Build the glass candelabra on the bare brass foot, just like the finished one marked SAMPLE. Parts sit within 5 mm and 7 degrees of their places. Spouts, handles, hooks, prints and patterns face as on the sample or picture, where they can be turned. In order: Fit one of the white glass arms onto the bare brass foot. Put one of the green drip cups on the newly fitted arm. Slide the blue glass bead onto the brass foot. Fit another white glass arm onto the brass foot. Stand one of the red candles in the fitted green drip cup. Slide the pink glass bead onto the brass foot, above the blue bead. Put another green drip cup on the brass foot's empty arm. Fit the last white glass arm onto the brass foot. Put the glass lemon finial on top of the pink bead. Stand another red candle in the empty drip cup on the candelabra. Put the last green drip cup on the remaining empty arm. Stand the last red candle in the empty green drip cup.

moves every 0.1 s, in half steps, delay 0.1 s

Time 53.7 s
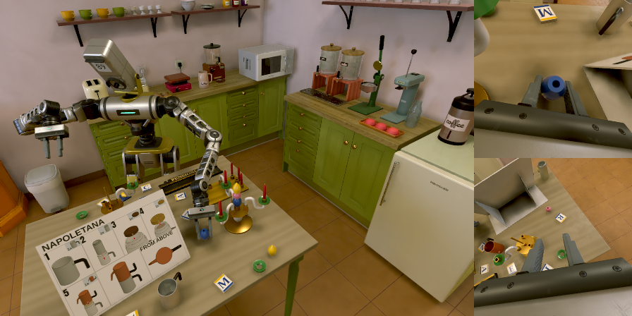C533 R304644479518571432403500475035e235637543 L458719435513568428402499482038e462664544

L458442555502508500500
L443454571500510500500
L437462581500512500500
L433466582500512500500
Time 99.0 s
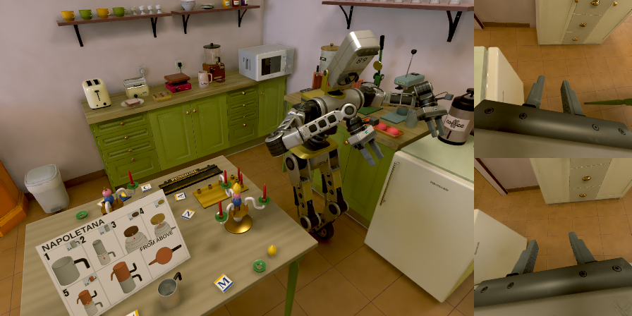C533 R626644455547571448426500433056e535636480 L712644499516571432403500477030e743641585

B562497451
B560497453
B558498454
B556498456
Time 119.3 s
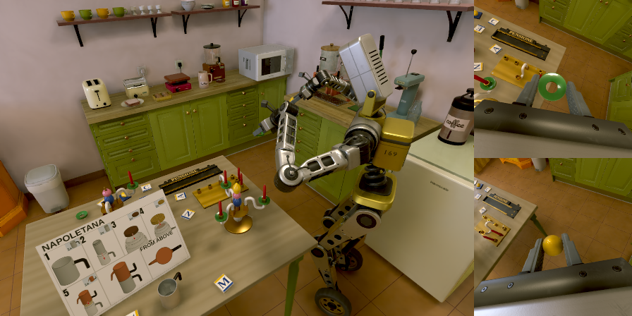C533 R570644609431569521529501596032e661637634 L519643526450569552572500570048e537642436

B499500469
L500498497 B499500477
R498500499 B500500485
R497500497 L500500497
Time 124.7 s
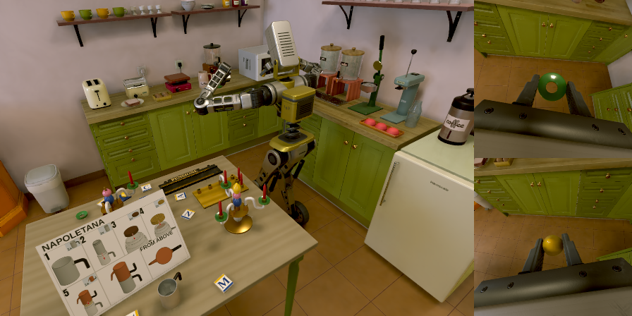C533 R534644754443570544562501579032e633637741 L457643694471569567592500539048e444642603

B559503559
B562503561
B564504563
B566504565
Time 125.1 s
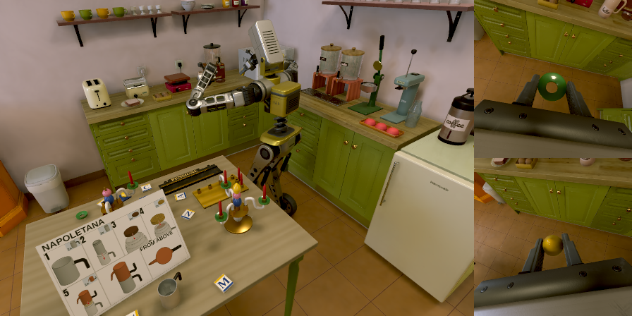C533 R494644765436569533546501589032e594637769 L429643692460569561583500555048e433642600

L498500499 B567504567
B569505569
B570505570
B571505571
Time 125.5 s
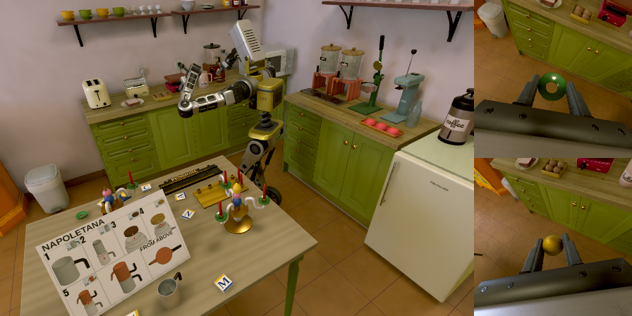C533 R448644768431569519527501596032e545637793 L399643684448569551570500571048e422642595

B573505572
B574505573
R499500498 B574505574
B575505575
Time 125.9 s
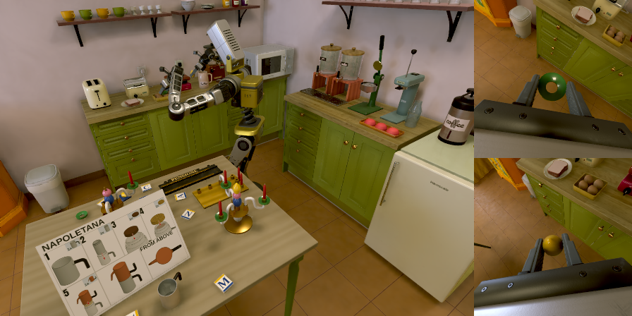C533 R397644761428570503505501600032e488637807 L369643668438569538553500585048e411642586

R501498497 B575505575
B576505575
B576505575
B575505575
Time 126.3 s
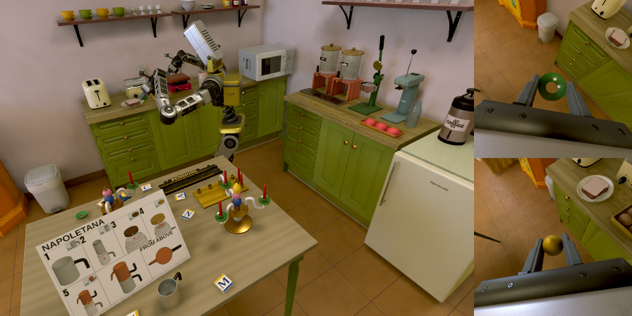C533 R349644743429570487482501598032e426637808 L342643646431569523532500595048e402642575

B575506575
B574506575
B574505574
B573504572
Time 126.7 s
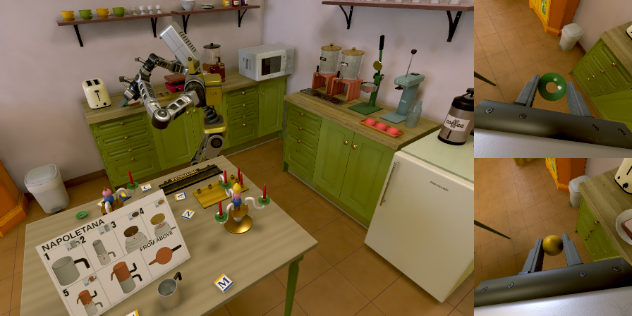C533 R306644713434570471460501592032e366637794 L321643617428569507509500600048e395642562

B572504571
B570505570
B569505569
B568504567
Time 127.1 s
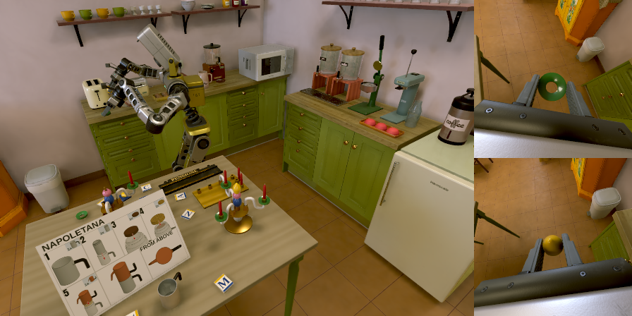C533 R272644677442570458441501581032e313637769 L308643587428569491488500599048e392642549

B566504566
B564504564
B562504561
B559503559
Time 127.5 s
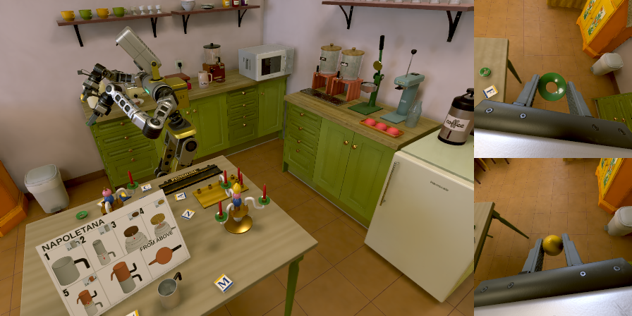C533 R249644639452570447427501568032e271637736 L302643557431569477468500595048e392642537

B557503557
B555502555
B552502552
B549502549
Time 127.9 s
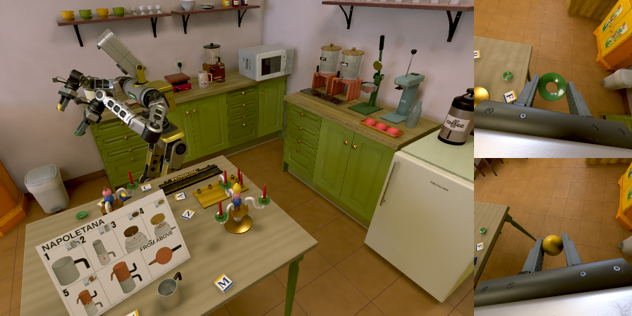C533 R235644602461570439416501554032e239637701 L302643531436569466453500588048e394642526

B546502546
B544502543
R501500503 B541502540
B537501537
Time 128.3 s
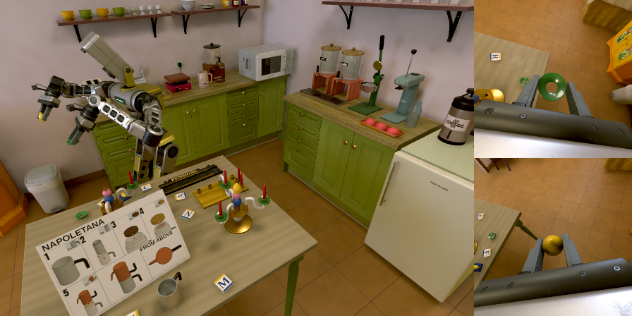C533 R229644571470570435409501542032e219637669 L305643510441569457441500581048e397642518

B533501534
L500498503 B530501530
B527501527
B524500523
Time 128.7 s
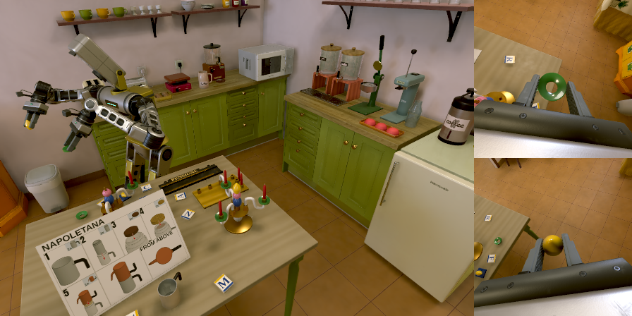C533 R228644549477570432406501533032e207637644 L309643495446569452433500574048e400642512

L499500501 B520500520
B516500516
R499498501 B513500513
B509500509
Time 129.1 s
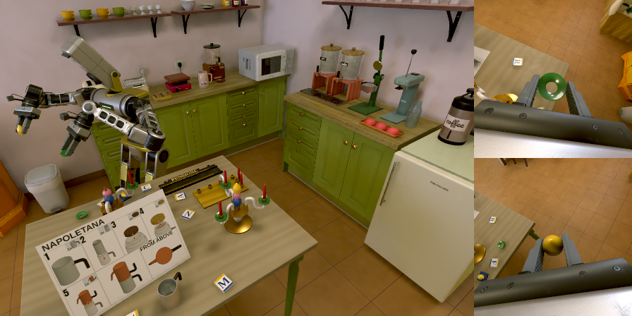C533 R227644536481570431404501527032e201637628 L311644487449569449429500570048e401642508

B505500505
hold
hold
hold
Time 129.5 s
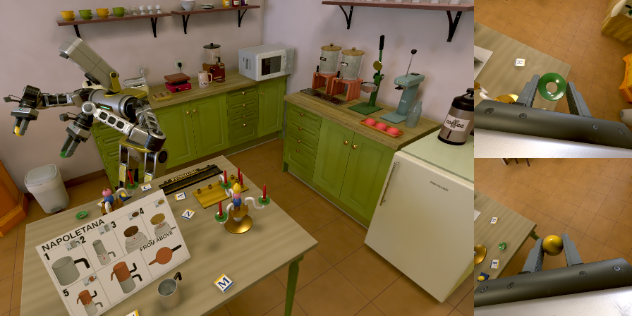C533 R227644533482569430403501526032e199637624 L312643485450569448428500569048e402642507

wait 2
B500500505
B501500516
B502500531
R503500497 L501500499 B503500545
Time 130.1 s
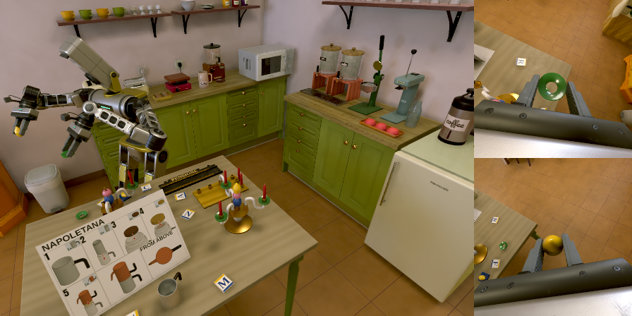C533 R229643531483569430403501524032e199637622 L314643485451569447427500568048e404642509

L503500500 B503500556
L503500500 B504500564
B504500570
L502500499 B504501572
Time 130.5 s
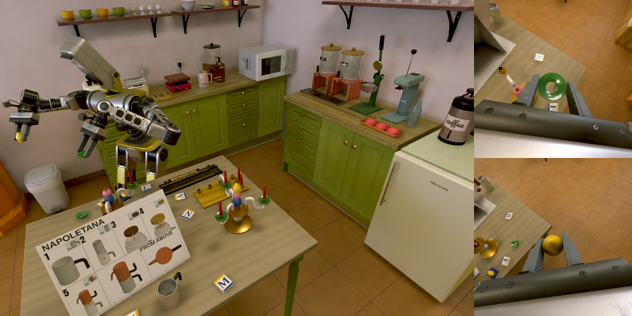C533 R243644515495570428400501508032e199637599 L335643483460569439417500555048e419642521

B504501571
R502498499 B504500567
B503500560
R498500501 B503500550
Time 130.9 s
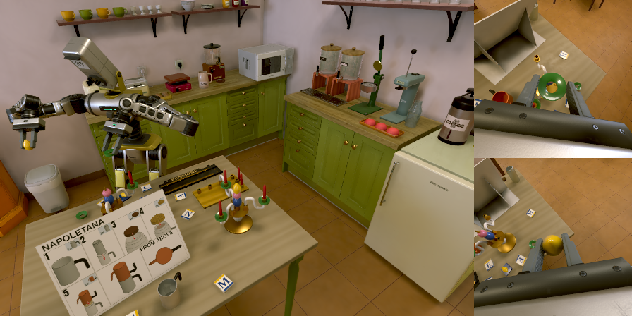C533 R265643497510570429401501487032e204637570 L362643486474569432407500536048e436642541

L498500501 B502500538
B501500524
R496500501 B500500510
R497500503 L498498499
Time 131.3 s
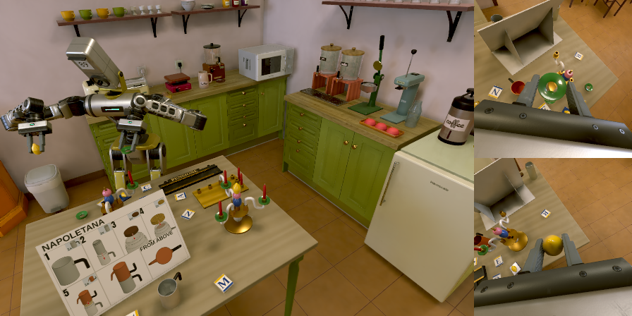C533 R279644490518570431403501475032e210637554 L377644490482569430403500525048e443642554

hold
L500500500
hold
hold
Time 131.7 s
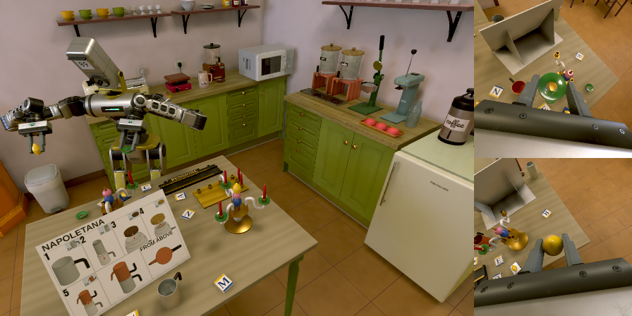C533 R279644490519569431403501475032e210637555 L376643490482569430403500524048e443642554

hold
L495508489
L492518475500502500500
L484530457
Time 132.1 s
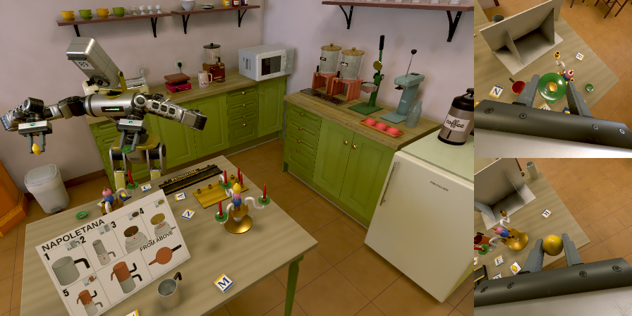C533 R279644490519569431403501475032e210637554 L376644490482569430403500524048e443642554

L478542441500504500500
L474550432500506500500
L473552426500506502500
L472554424500504502500
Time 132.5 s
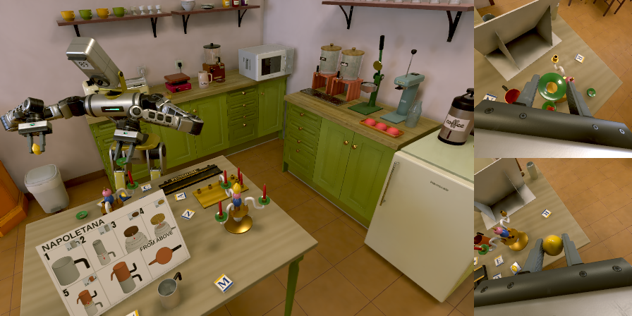C533 R279644490519569431403501475032e210637554 L372652478480569431404500527048e438647549

L474554424500504500500
L472554424500506500500
L472552424500506500500
L472554424500504500500
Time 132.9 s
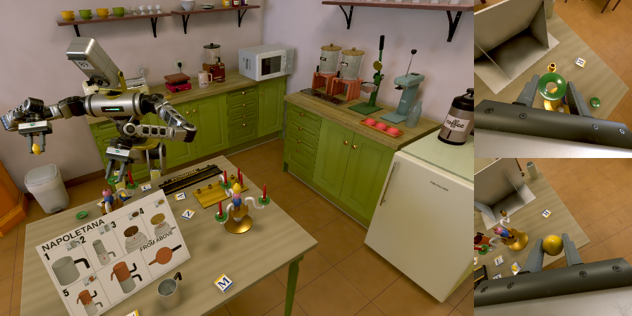C533 R279644490519569431403501475032e210637554 L366664461477570432405499531048e430652542

L473556426500504500500
L476558434500504500500
L481558447500504502500
L488548468
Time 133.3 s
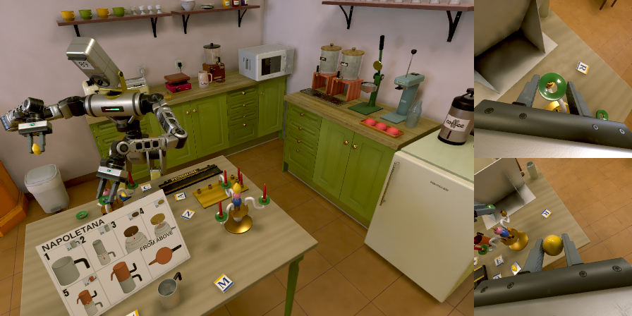C533 R279644490519569431403501475032e210637554 L360677445475571434406499534048e419656535

L497534486
L499518496
hold
L500500500
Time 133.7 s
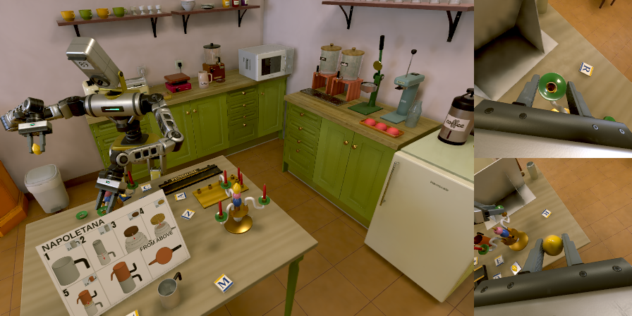C533 R279644490519569431403501475032e210637554 L359684441474570434406498535048e415659534

hold
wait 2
L500502500
L500506500
L500510500
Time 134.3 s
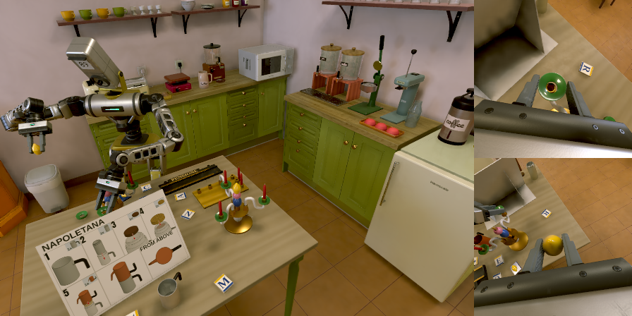C533 R279644490519569431403501475032e210637554 L359685441474570434406498535048e415659534

L500512500
L500512500
L500510500
L500512500
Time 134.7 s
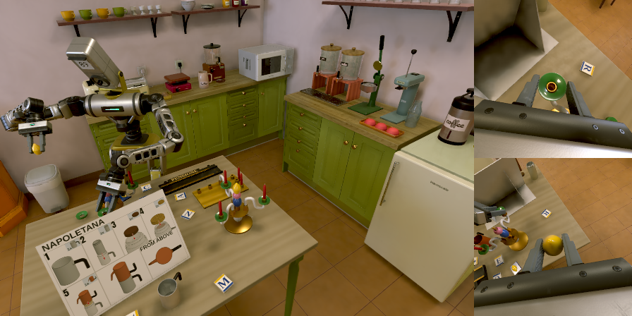C533 R279644490519569431403501475032e210637554 L359687441474570434406498535048e415660535

L500512500
L500512500
L500510500
L500510500
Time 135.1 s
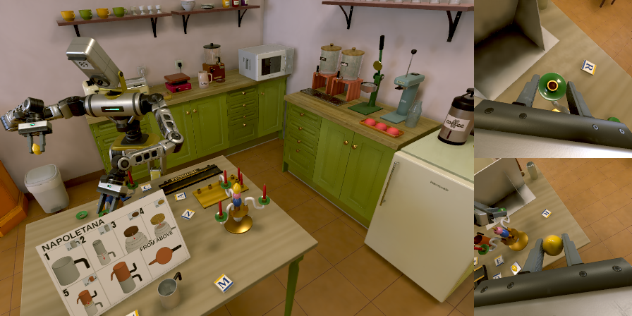C533 R279644490519569431403501475032e210637554 L359690441474570434406498535048e415661535

L500510500
L500508500
hold
hold
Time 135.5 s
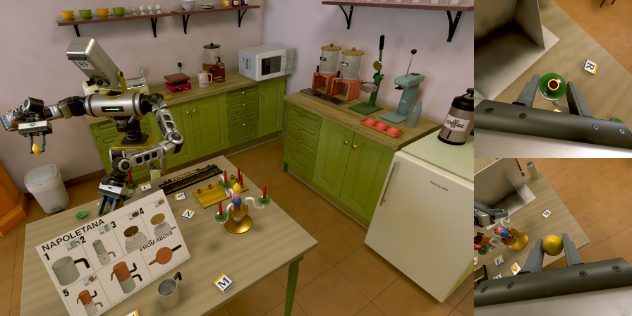C533 R279644490519569431403501475032e210637554 L359692440474570434406498535048e415662535

L500502502500500500520
hold
hold
hold
